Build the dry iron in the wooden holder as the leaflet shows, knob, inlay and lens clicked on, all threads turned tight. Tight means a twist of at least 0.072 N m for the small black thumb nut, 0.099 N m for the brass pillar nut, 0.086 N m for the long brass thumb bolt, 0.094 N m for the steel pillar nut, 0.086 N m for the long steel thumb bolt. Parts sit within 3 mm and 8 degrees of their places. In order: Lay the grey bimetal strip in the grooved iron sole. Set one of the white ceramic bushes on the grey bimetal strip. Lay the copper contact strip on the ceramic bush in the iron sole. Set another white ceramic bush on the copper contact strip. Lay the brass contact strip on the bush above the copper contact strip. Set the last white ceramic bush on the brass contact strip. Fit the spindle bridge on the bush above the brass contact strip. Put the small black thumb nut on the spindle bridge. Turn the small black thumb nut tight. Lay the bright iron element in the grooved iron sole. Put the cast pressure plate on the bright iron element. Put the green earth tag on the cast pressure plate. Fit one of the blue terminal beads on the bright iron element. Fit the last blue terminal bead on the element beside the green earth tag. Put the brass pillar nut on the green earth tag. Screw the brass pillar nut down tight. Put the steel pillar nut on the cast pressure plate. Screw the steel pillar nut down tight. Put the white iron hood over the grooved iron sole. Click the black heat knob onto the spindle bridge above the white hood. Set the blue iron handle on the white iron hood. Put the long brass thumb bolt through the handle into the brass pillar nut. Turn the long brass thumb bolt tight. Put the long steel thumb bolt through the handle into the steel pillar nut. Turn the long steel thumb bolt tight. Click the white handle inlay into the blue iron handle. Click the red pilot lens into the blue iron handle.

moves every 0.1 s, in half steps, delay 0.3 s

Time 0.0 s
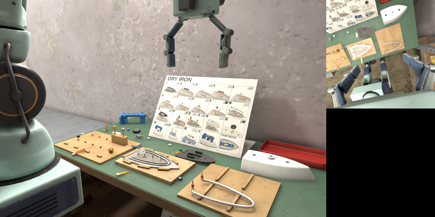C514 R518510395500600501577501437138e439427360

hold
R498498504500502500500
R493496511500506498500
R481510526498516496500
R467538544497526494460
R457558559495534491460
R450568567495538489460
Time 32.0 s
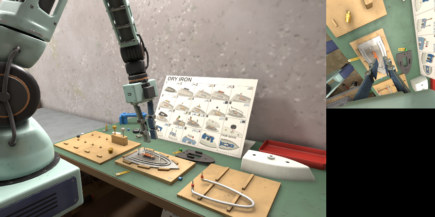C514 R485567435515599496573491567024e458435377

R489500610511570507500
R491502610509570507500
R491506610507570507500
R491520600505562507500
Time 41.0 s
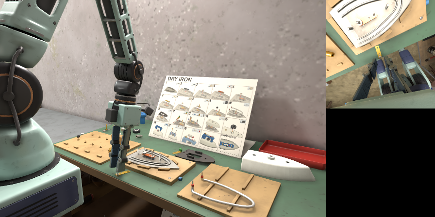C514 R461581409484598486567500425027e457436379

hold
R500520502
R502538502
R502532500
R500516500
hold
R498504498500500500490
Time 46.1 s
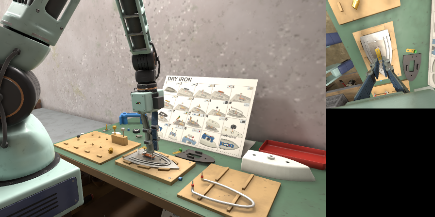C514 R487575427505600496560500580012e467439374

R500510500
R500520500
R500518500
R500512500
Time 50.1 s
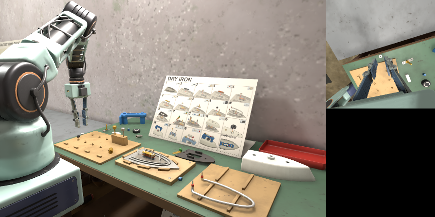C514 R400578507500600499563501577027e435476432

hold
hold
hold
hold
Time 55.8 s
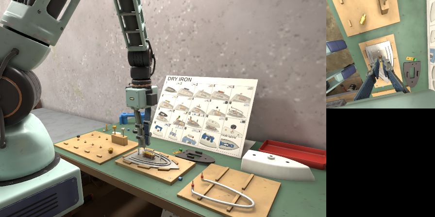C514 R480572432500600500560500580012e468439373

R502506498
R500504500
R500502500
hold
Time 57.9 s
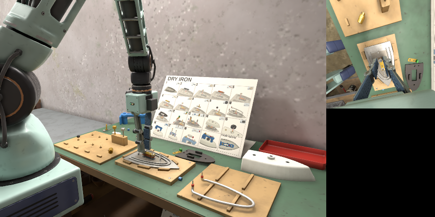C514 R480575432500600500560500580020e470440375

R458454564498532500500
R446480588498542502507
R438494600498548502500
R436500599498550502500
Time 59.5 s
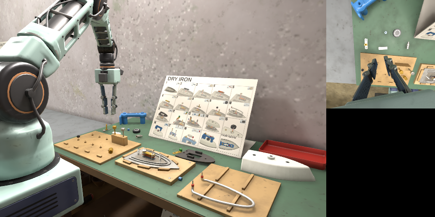C514 R434562504498600495595501467027e447463422

R489556523
R499534508504502500500
R502514502
hold
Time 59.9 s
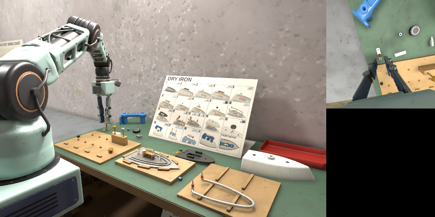C514 R425577518497600495584500446027e436485436

hold
R502500500500500500500
hold
R500500500
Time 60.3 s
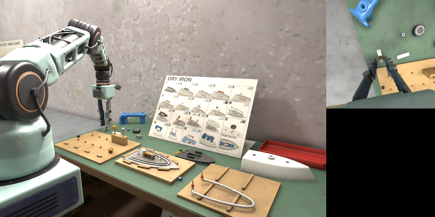C514 R425580518497600496584500446027e436487436

hold
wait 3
R500522500
R500542500
R500536500
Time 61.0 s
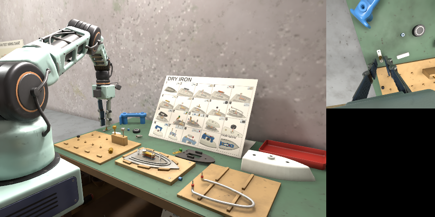C514 R425580518497600496584500446027e436487436

R500516500
hold
hold
hold
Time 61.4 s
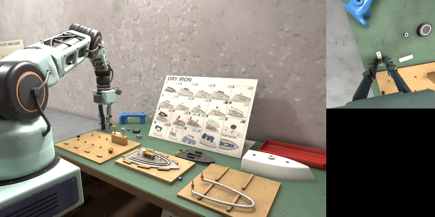C514 R425587518497600496584500446027e436490437

R500504500500500500490
R500504500500500500490
R500504500500500500484
hold
hold
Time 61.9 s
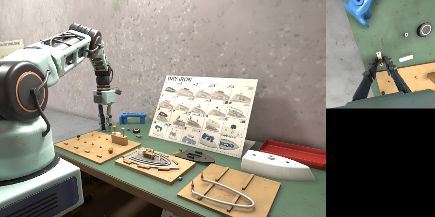C514 R425587518497600497584501446025e436490437

hold
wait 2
R500482500
R502458498
R505432493500496500500
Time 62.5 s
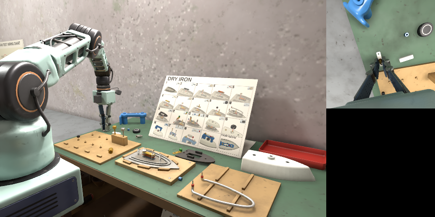C514 R425587518497600497584501446012e436490437

R512422483500492500500
R527434459500480502500
R544454437502470502500e552416448
R554470420502462502500
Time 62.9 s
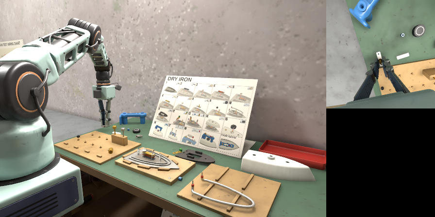C514 R426579517497600497585501447012e437485436

R559480410502458504500
R561486408502456504500
R563488405502456502500
R561488406502456502500
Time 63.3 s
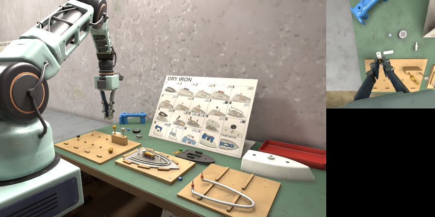C514 R434568505497600499594502466012e446466424

R561486406502456500500
R561486408502456500500
R561486408502456502500
R561486408504456502500e531468419
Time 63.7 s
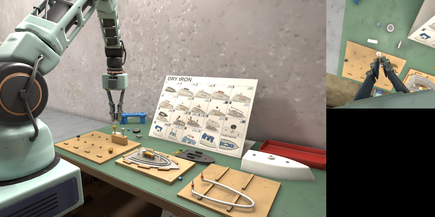C514 R448565484495600501600505499012e457452407

R561488408504456500500
R561488408504456500500
R561488408502456500500
R561492408502456500500
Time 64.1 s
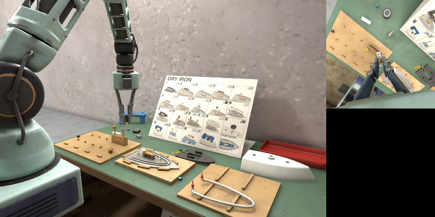C514 R462562464494600503595505532012e463443389

R561504408504456498500
R554528420504460498500
R544550435502468500500
R529556457502478500500
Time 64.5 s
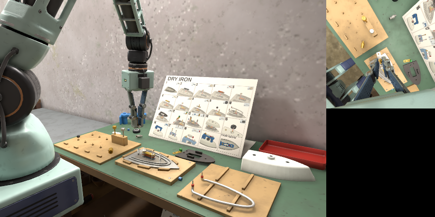C514 R475559443493600505578503562012e465437371

R514550480502490498500
R505534493
R500516498
R500504498498500500500
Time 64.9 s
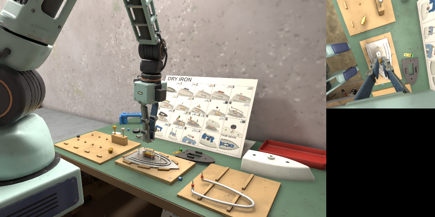C514 R485568429491599506561500579012e471439364

hold
hold
hold
hold
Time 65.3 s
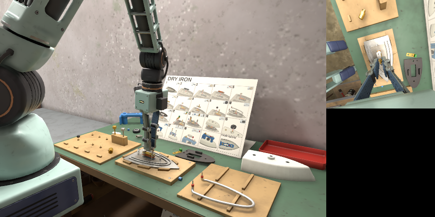C514 R485573428492600506560500580012e473440365

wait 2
R500502500
R500504502498500500500
R500506502
R500508500
R500508498
R500506500
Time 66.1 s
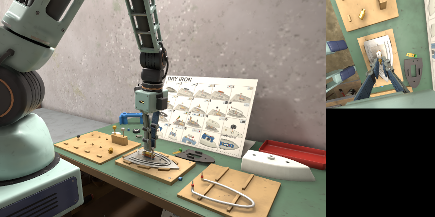C514 R485573428492600505560500580012e474441366

hold
hold
hold
R500508500
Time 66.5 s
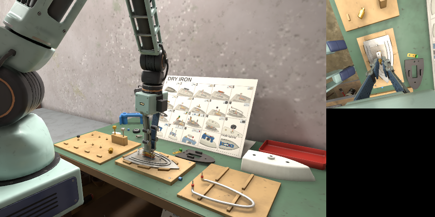C514 R485575428492600505560501580012e475441367

R500514500
R500512500
hold
hold
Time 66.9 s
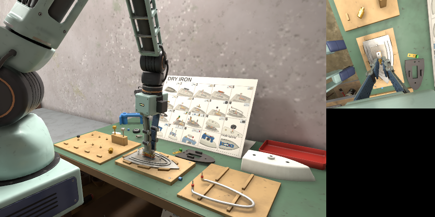C514 R485576428492600505560501580012e475442367

R500502500500500500510
R500502498500500500508
hold
hold
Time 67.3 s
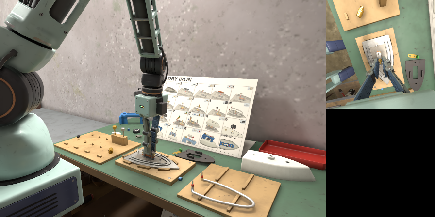C514 R485577428492600505560501580012e476442368

R500484500
R500460502
R489444507500498500500
R474442519500496500500e470480484
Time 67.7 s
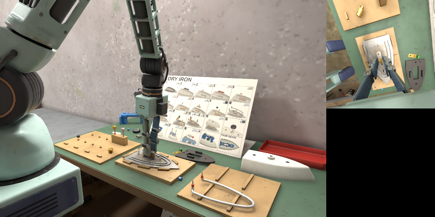C514 R485577428492600505560501580020e476442368

R451458537500492500500
R429480554498488498500
R414496569498486498507
R407502572500486498500
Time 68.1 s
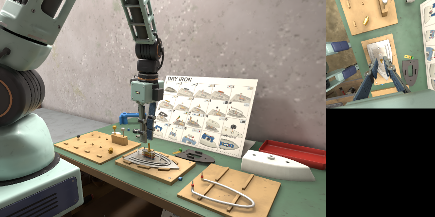C514 R481565431493600505558500581021e470438364

R405502572500484498500
R405500572500484498500
R405500572500486498500
R407500570500486498500
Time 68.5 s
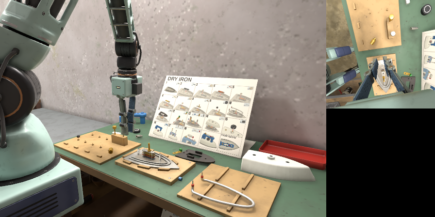C514 R462564445495600503549500587020e466438374

R407500572500484498500
R407500572500484498500
R407500572500484498500
R407500570500486498500
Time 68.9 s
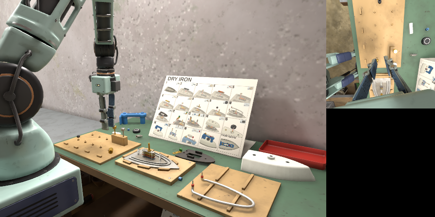C514 R441564461496600502539500592027e462442389

R405502572500486498500
R405504572500484498500e460550572
R414520565500486498500e460556570
R425546556500488498500
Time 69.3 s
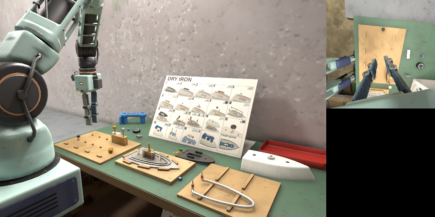C514 R421564477498600500528500596027e455449405

R447560540502490500500
R471560523
R493544509
R498520502502500500500
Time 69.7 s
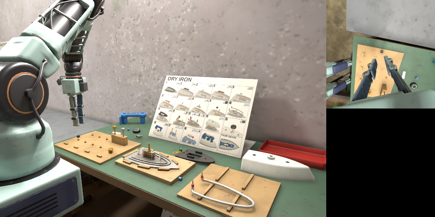C514 R402571490500600498517502598028e445462422

hold
hold
R502500500
hold
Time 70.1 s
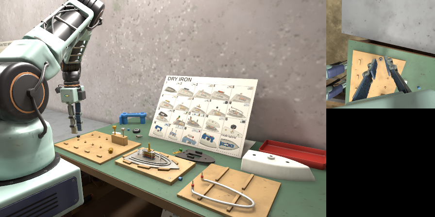C514 R400578492500600499516501599027e442469427

hold
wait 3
R502520498
R504538498
R504532500
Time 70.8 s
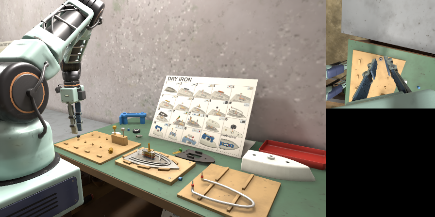C514 R400578492500600500516500599028e442468426

R500514500
hold
hold
R500500500500500500472
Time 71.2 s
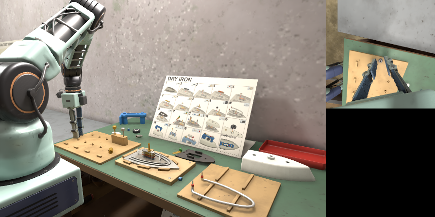C514 R401584492500600499516501599027e443471428

hold
hold
hold
hold
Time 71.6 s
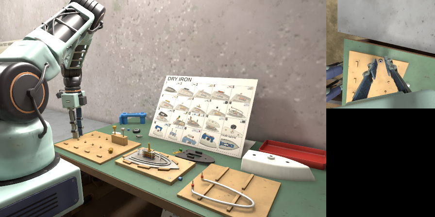C514 R401584492500600500516500599023e442471428

hold
hold
hold
R502472498
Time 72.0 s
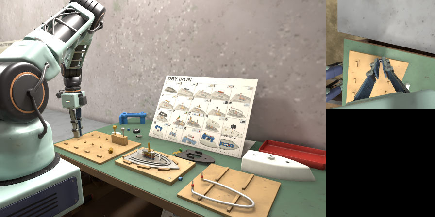C514 R401584492500600500516500599011e442471428

R509446493
R529454477
R553480462
R573492446
R586492435498498500500e557458444
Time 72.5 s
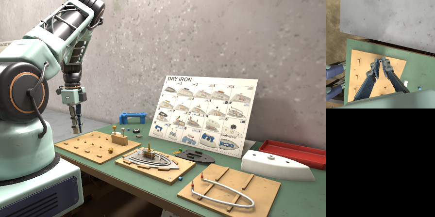C514 R401578491500600500516500599011e443467426

R593492428e557460438
R593494428498498500500
R593494430
R593494430
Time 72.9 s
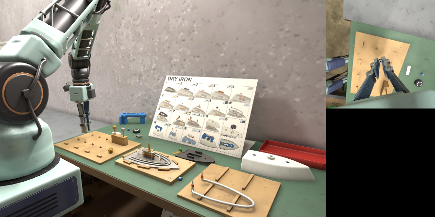C514 R416575480500600500516500599011e453458415

R593494430498498500500
R591492430
R591492430
R593494430
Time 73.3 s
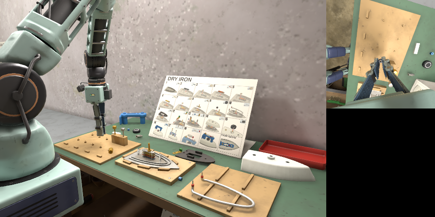C514 R437574465500600500515500599011e463449400

R593494430498498500500e526484433
R591494430e524486434
R586494433e515488439
R573496444e510492449
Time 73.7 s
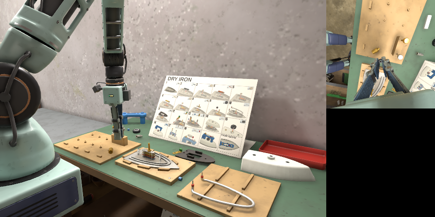C514 R457572449499600500514500599011e468443384

R551500460498498498500e508496467
R531502477
R513506491
R502508500
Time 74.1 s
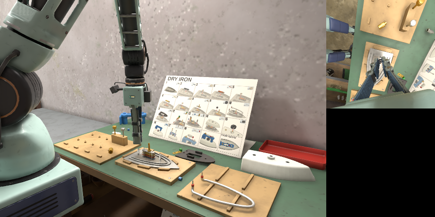C514 R476571435499600500513500599011e473441371

hold
hold
hold
hold
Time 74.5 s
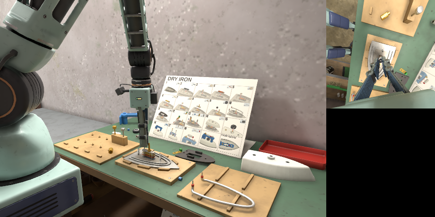C514 R480572432500600500512500599011e474441369

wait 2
R500502500
R500504500
R500506500
R500506500
R500504498
